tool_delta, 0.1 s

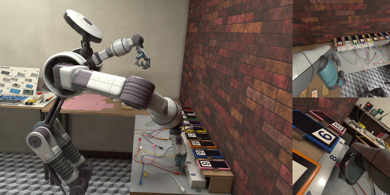R 219 684 1051, 1 100 -1, 4 -1 -100, 0, tips 22 48 134, 28 66 136, 9 55 80. L -29 287 1849, -33 81 -49, -91 -42 -8, 9, tips 24 -37 133, 26 -80 135, 9 -54 93. Base. Camera 707, 2 28 96, 100 -6 0

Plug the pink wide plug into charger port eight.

R501500499500500500505t502489501i499513499m500499512 L500498500500500500499t500500500i499499500m500500500
